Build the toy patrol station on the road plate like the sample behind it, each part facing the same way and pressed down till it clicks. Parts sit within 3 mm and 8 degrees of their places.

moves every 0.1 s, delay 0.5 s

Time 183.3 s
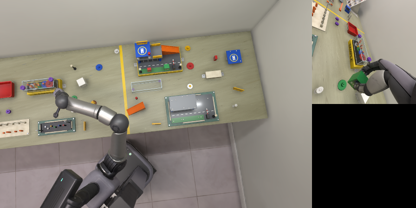C581 R367790309501600500426501568023t513521605i520557605m506557605r492536547e454745268

B453456437
B451454435
B451454435
B452455436
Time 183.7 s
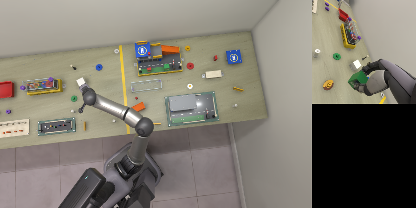C581 R405790315500600500436500577023t513521605i520557605m506557605r492536546e482745263

Rt502512497 B453457438
B456459442
B461462447
B466466453
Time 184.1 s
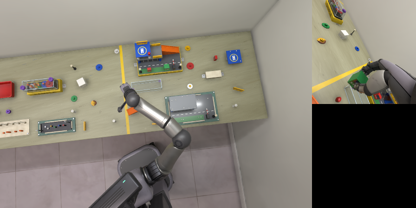C581 R461790314500600500452500588023t513521605i520557605m506557605r492536546e525745249

B471472460
B477478469
B484484478
B491491488
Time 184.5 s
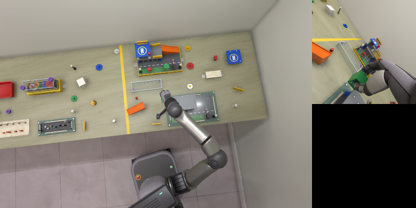C581 R513790303500600500469500595023t514521605i520557605m506557605r492536546e565745227

hold
hold
hold
hold
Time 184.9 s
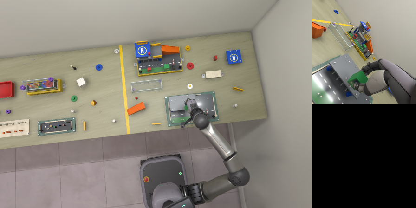C581 R543790292500600500480500598023t514521605i520557605m506557605r492536546e589745209

hold
hold
hold
R506505496500501500500e510507498
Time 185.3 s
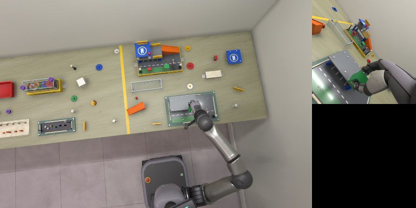C581 R546790291500600500482500598023t514521605i520557605m506557605r492536546e592745205

R515512492500502500500e520515496
R525523488500503500500e533528494
R531531485500503500500e539540493
R532537484500503500500e541550492
R531538485500503499500e537554492
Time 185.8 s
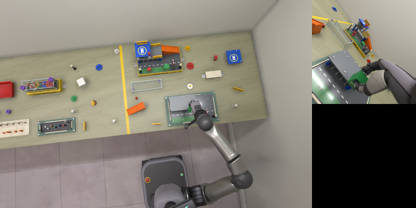C581 R546790291500600500482500598023t514521605i520557605m506557605r492536546e593746205

R523534489500503499500e527547495
R514527493e517535497
R506520496
R502513498
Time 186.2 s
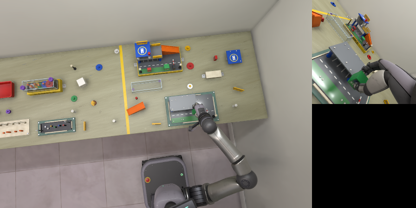C581 R554797287500600500484500599023t514521605i520557605m506557605r492536546e602754203

R500508499
R499505500t500512497m499494498
hold
hold
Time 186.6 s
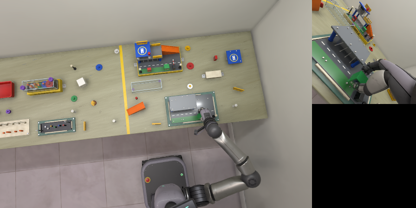C581 R563810283500600500488500599023t514521605i520557605m506557605r492536546e613771201

hold
R499502499501498501500
R499504499502496502500
R500506499
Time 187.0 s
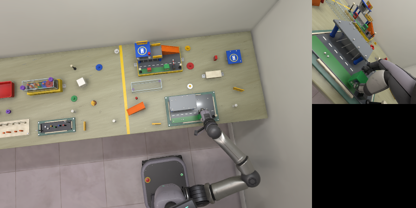C581 R564814283500600500488500599023t514521605i520557605m505557605r492536546e614773201

R500506499
R499505500
R499504500
hold
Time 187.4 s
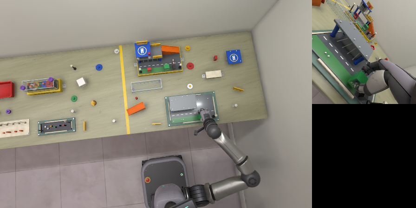C581 R564815283500600501487499599023t513521605i520557605m505557605r492536546e614774201

hold
R500503500t500515496i499493498m500493498r500500501
R500504500t502525491i498488496m500488495
R500507500t503532486i498484494m499484493
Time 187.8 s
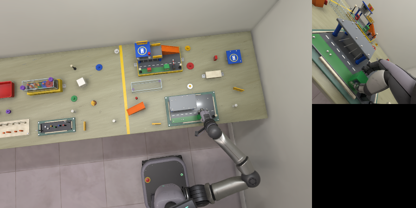C581 R564817283498600502485498599023t513521605i520557605m505557605r492536546e615776200

R500509500
R500512500t503532486i498484494
R501514500i498484495m500484494
R501515500r500500499
R501516500
hold
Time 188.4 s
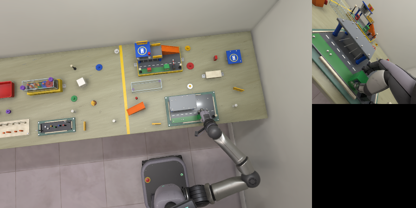C581 R564817283498600503484497599022t513522604i520557605m505556605r492536547e615776200

hold
R501515501
hold
hold
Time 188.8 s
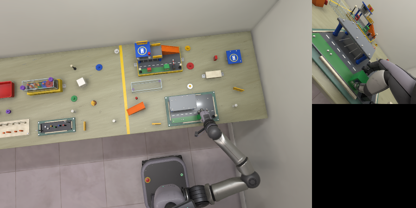C581 R564817283498600504484496599021t513522604i521557605m505556605r492536547e616777200

R500510500
R500505500
R499502500
R499500500t502525491i498488497m500487495
Rt501509498i499496499m500495499
Rt500499500i500501500m500501500
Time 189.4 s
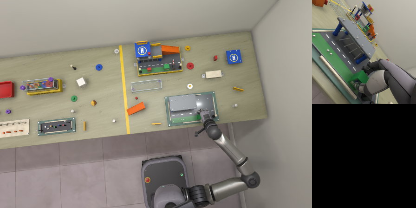C581 R564818283498600504484496599021t513523604i521557605m505556605r492536546e616777200

R499501499t500498500i500502500m500502500
Rt500497500i500503500m500503500
Rt500497500i500504500m500504500
Rt500494500i500507500m500506500r500499504
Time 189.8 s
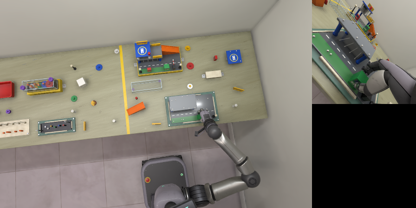C581 R564817283498600502485498599022t513522604i520557605m505557605r492536546e615776200

Ri500504500r500498506
Rm500503500r500498507
hold
R499497500r500500503
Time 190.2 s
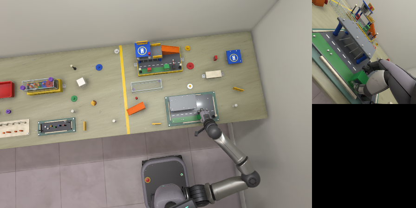C581 R564817283498600502485498599028t513519604i520560605m505560605r492536546e615776200

R501487500r500500502
R504475502500501500500
R517465506500504500500
R531461510500507500500e501500498
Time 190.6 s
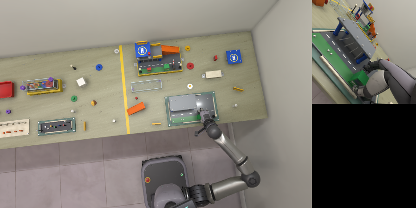C581 R564817283498600502485498599038t513514604i520565605m505565605r492534553e615776200

R546467514500510500500e502504498
R555477517499512499500t499504500i500496500m500496500e502505499
R560486519499514499500t500505500i499498500m500498499
R561492520500514499500t501515497i499493499m500493498r500500498
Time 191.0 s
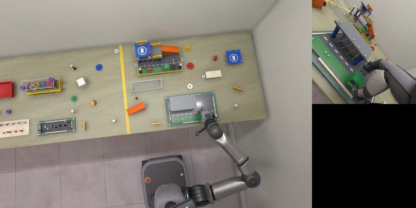C581 R565812283498600502485498599038t513514604i520565605m505565605r492534555e615775200

R562497520500514499500t500501500i500499500m500499500r500501500
R562501520500514499500t501512498i500493499m500493499r500500499
R560507519499514499500t499496501i500501500m500501501r500500501
R556513518499513499500t500509498i499495499m500495499r500500499
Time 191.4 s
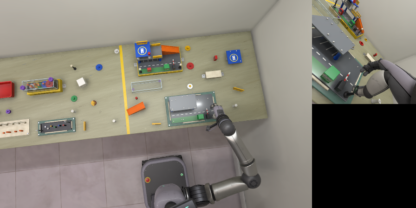C581 R582801288499600501498499600035t513515604i520563605m505563605r492534555e616775199

R543520513500510499500t499493501i500502501m500503501r500500501
R527524509500507499500
R513522504
R504516501
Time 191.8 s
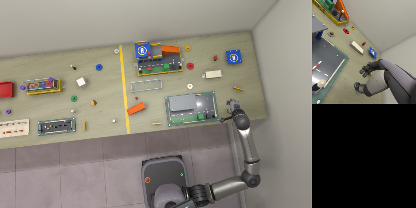C581 R607801296499600500517500598020t514525603i520558604m505558604r492534555e615775201

R500509500i500501500
hold
hold
hold
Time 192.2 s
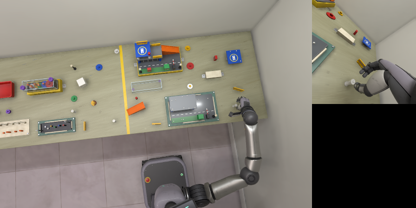C581 R619808300499600500527500596026t513521604i520559605m505560605r492534555e614775203

R499505499
R499511500
R499517500
R499521500t500504500i500496500m500496500
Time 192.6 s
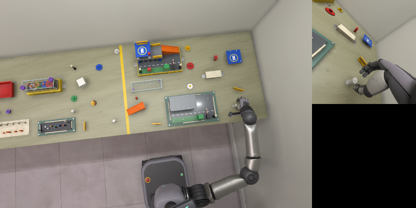C581 R620811300500600500527500596029t512519604i520560605m505560605r492534555e614777203

R499519499i500495500m500495500
R499515499t500504500i500495500m500495500
R499509499t500503500i500495500m500495500
Rt500503500i500495500m500495500
Rt500503500i500495500m500495500
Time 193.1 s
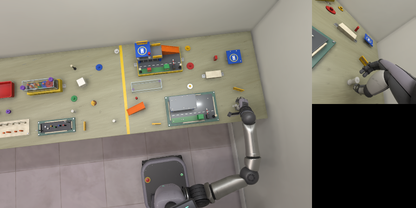C581 R620815300500600500527500596029t512519604i520560605m505560605r492534555e615778203

Rt500503500i500494500m500495500
Rt500503500i500494500m500495500
Rt500504500i500494500m500495500
Rt500504500i500494500m500495500
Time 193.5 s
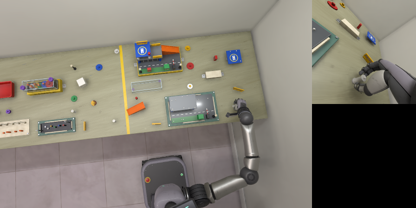C581 R619821300500600500527500596019t513523604i520555605m505555605r492534555e615780202

Rt500499500m500495499
Rt500503499i499497499m500498499
R499497500t501508498i499497498m500498498r500500498
R497488500t501514496i499496498m500497498
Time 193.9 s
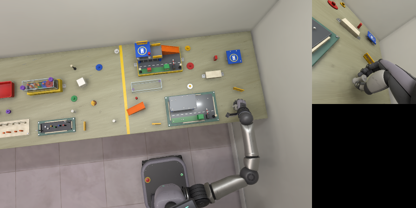C581 R619821300500600500527500596010t513526604i520548606m505549605r492534555e615780202

R492477499t502513496i500499498m500498498r500500497
R478469498501499499500t502510497i500500499m500498499
R463465497r500500498
R450468496t501506498i499497498m500496498r500500498
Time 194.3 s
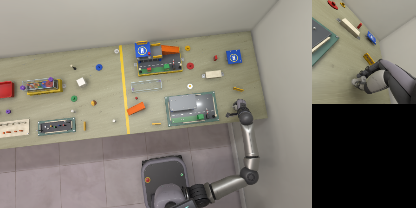C581 R619821300500600500527500596006t513525605i520544606m505545606r492534555e615780202

R444472495i498495498r500500498
R441478494t501507498m500495498r500500498
R439481494t501509497r500500498
R438482494500500499500t501510497i499494498m499495498r500500498
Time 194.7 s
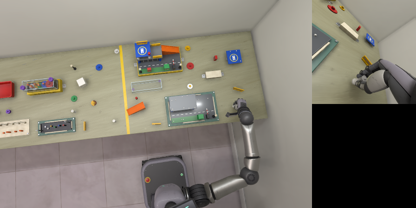C581 R617815300500600500527500596004t512528604i520544606m505546605r492534553e615778202

R438482495r500501498
R438483495
R438484494m500495497
R438484494501500500500
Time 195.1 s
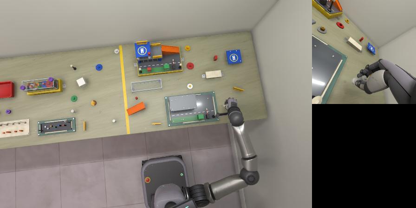C581 R595804298501600501526499596005t513528604i520545605m506546605r492534550e611770205

R438484494r500501499
R438484495
R438484495
R438486495500500499500
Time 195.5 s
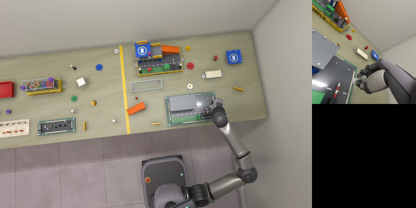C581 R573798297502600501527499596004t513529604i520544605m505546605r492535548e604761209

R438489494
R439496494
R442504494501500500500
R457514496
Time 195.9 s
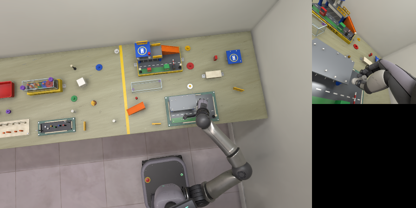C581 R554793296502600502527498596004t513529604i520544605m505546605r492536547e595754213

R474522497
R489521498
R496516499
R499509499
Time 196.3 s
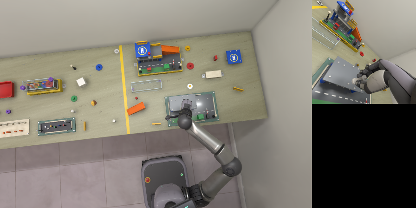C581 R532790294503600502527498596004t513529604i520544605m505546605r492536547e581748219

R499506499
hold
hold
hold
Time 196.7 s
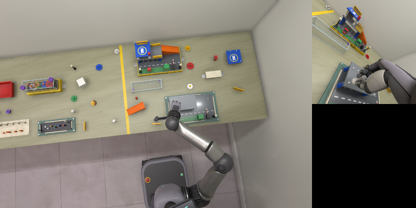C581 R520797293503600502527497596004t513529604i520544605m505546605r492536547e573747223

R500502500500500499500
R500504500499500498500
R499506500
R499507500
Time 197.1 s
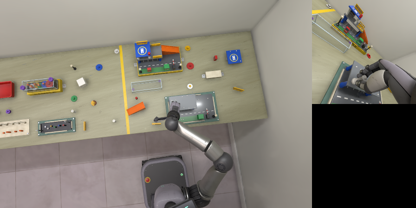C581 R520799293503600502527497596004t513529604i520544605m505546605r492536547e573748223

R499505499500500499500
R499503499
R499501499
hold
hold
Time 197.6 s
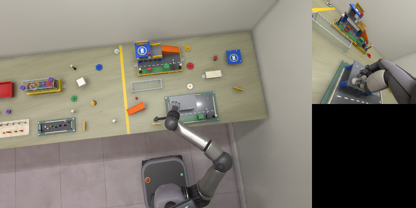C581 R520801293505600501527497596004t513529604i520544605m505546605r492536547e572748224

hold
R499499499t500507498i499496498m500496498
Rt500502500i500499500m500499500
Rt500499500i500501500m500501500
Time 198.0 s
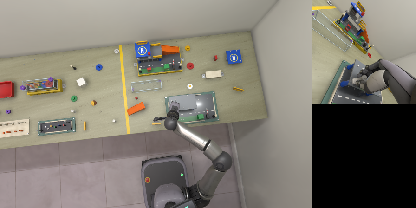C581 R520802293505600502527497596004t513529604i520544605m505546605r492536547e572748224

Rt500498500i500502500m500502500
Rt500497500i500503500m500503500
Rt500496500i500504500m500504500
Rt500493500i500512500m500510500r500499504
R500499500t500496500m500508500
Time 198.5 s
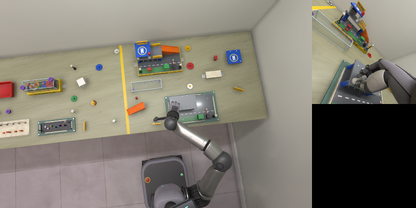C581 R520802293505600502527497596005t513528604i521545606m505547605r492536547e572748224

Ri499508500r500499504
Rr500499505
R499498499
R500492498499500503500
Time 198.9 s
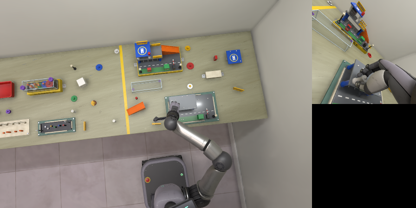C581 R520802293505600501527497596012t513525604i521548605m505551605r492536547e572748224

R500485498499500505500r500500502
R501481497499500505500
R500481497
R499486498
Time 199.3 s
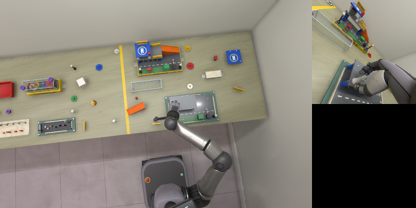C581 R520802293505600501527497596024t513521604i520558605m505558605r492534552e572748224

hold
hold
Rt500503500i500495500m500496500
Rt500504500m500495500
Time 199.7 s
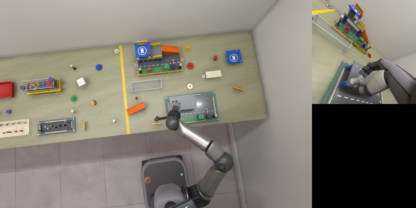C581 R521797293500600500527500596024t513521604i520558605m505558605r492534555e574748223

Ri500494500
Rt500503501i500494500m500495500
Rt500503500i500494500m500495500
Rt500503500m500495500
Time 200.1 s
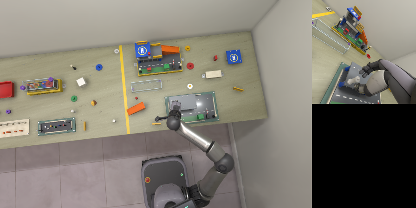C581 R521794293500600500527500596024t513521604i520558605m505558605r492534556e574747222

Rt500505500
hold
Rt500501500i500499500
Rt500504499i500497499m500497499r500500499
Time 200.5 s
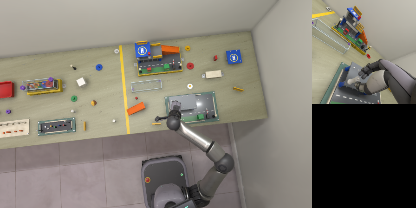C581 R521794293500600500527500596013t513525605i520551606m505552605r492534556e574747222

Rt500502500i501500500m500499500r499500500
R499501499i500501500r499500500
R499502499r500500501
R500503499m500501500r501500500
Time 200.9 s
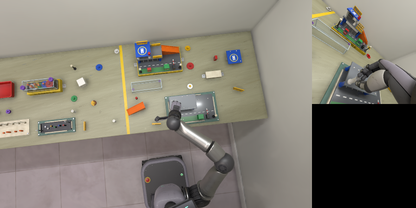C581 R521794293500600500527500596005t513529605i520547606m505548605r492534556e574747222

R500504499
R500505500
R499508500
R500511500
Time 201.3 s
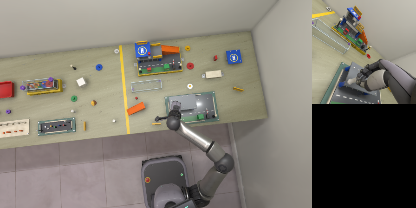C581 R520795293500600500527500596002t513532605i520547605m505546605r491534556e574747222

R500513500
R500515500
R500516501i501502501m500501501
hold
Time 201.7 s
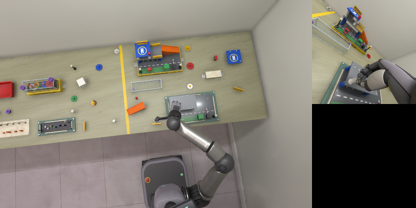C581 R521796293500600501527499596002t513532605i520547605m505547605r492534555e574748223

R500515500m501502502
Ri501503502
Rt499500500i501504502m501503502
Rm500504502
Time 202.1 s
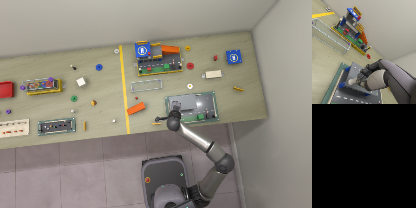C581 R520796293499600502527498596001t513532605i519545604m505546604r492534555e574748223

R500514500i501505502m500504502
R499509500
R499504500t500496500i501510502m500508502
R500502500t500490500i502517501m500515501
R500501501i501518501m500516501
R500500501i500514500m500515501
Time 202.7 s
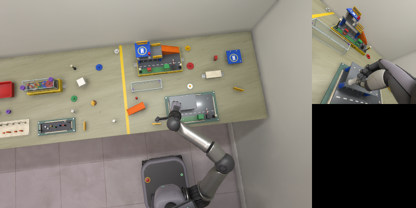C581 R521796293499600503527498596001t513532605i520545605m505546605r492534555e575748223

R499495500i499500499m500502500
R498486498500499500500i499495499m500496499
R495480496m500494499
R485483488500495500500i500497500
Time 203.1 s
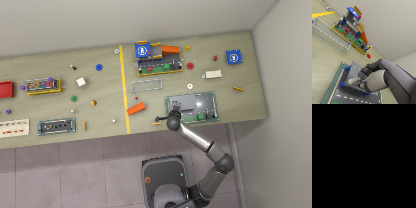C581 R521796293500600501527499596015t512526605i521555606m505554605r492534555e574748223

R474492478500491500500m500498500
R466510472500488500500
R464524470500487500500
R465535470500488500500
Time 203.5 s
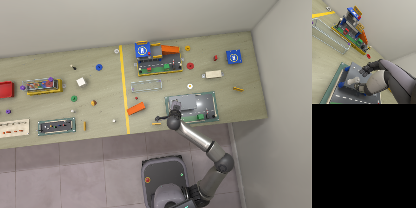C581 R520793293500600500526500596024t512522605i520558605m505559605r492534555e574747222

R466539471500489500500
R469541474500490500500
R473540478500491500500
R481536484499493500500
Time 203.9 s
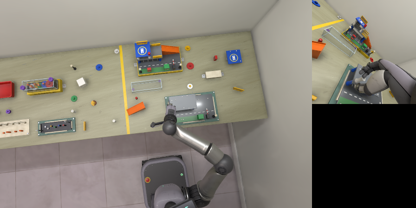C581 R512793286500600500516500599023t512522605i520557605m505557605r492534555e573746221

R489530490
R495522495
R498514498500499500500
R499507499
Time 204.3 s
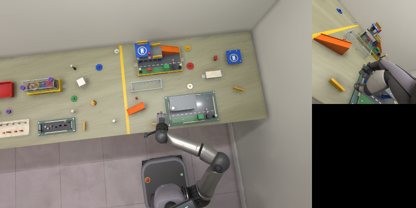C581 R499809275500600501501499600023t512522605i520557605m505557605r492534555e567747224

hold
hold
hold
R500505500
